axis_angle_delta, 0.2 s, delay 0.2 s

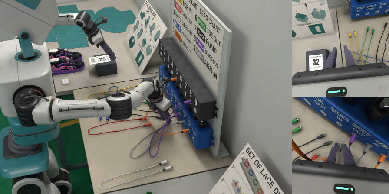R 617 -58 884, 34 16 -93, 42 -91 0, 22. L 464 361 1021, 50 -1 -86, -2 -100 0, 27. Base. Camera 144 -1413 2047, 22 78 -58, 96 -28 -2

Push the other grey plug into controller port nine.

right position: 0.0 -0.4 -1.9; rotation: -0.68 0.56 -0.48 0.2; gripper: 2.2
left position: 0.0 0.0 0.0
base: 0.0 0.0 0.0
